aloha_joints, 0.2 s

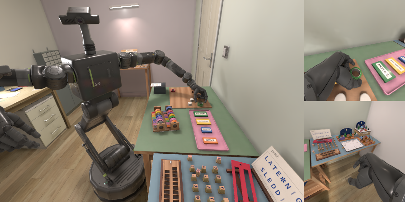R joints 55 112 -45 119 110 -46 35, 379 -412 285, 12 45 -88, 97 -26 0, 21, tips 15 21 125, 15 72 125, 6 43 75, -10 40 66, -21 39 60. L joints 75 81 -102 77 153 -15 -12, 513 511 43, 31 -57 -76, -87 -49 0, 34, tips 15 -13 124, 15 -80 125, 6 -44 75, -10 -40 66, -22 -39 59. Torso joints 264. Base. Camera 847 -412 547, -59 66 -46, 76 64 -6
[1.305, 1.405, -1.780, 1.348, 2.666, -0.261, -0.216, 0.36, 0.015, -0.013, 0.124, 0.015, -0.080, 0.125, 0.006, -0.044, 0.075, -0.010, -0.040, 0.066, -0.022, -0.039, 0.059, 0.966, 1.953, -0.792, 2.071, 1.926, -0.799, 0.610, 0.22, 0.015, 0.021, 0.125, 0.015, 0.072, 0.125, 0.006, 0.043, 0.075, -0.010, 0.040, 0.066, -0.021, 0.039, 0.060, 0.264, 0.000, 0.000, 0.000]

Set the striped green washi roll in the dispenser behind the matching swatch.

[1.144, 1.393, -1.622, 1.328, 2.685, -0.263, -0.257, 0.36, 0.015, -0.013, 0.124, 0.015, -0.080, 0.125, 0.006, -0.044, 0.074, -0.010, -0.040, 0.066, -0.021, -0.039, 0.059, 0.967, 1.954, -0.791, 2.071, 1.928, -0.801, 0.610, 0.22, 0.014, 0.022, 0.125, 0.016, 0.071, 0.125, 0.006, 0.043, 0.075, -0.010, 0.040, 0.066, -0.021, 0.039, 0.060, 0.263, 0.000, 0.000, 0.000]
